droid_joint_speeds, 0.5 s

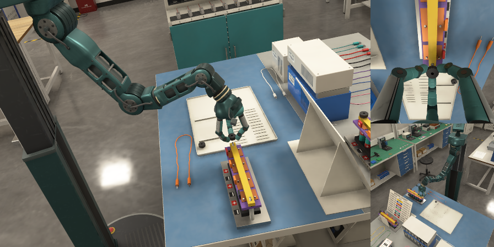R joints 27 25 88 -11 -74 -165, 517 -243 143, 0 0 -100, -74 68 0, 22, tips 0 -19 152, 18 10 152, -16 9 152. Torso joints 784. Base. Camera 202 -1139 880, 15 81 -57, 94 -29 -18

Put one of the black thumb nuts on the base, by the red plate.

[0.01, -0.02, -0.07, 0.04, 0.10, -0.05, 0.95, 0.000, 0.000, 0.000, 0.000, 0.000, 0.000, 0.000, 0.000, 0.000, 0.000, 0.000, 0.000, 0.000]
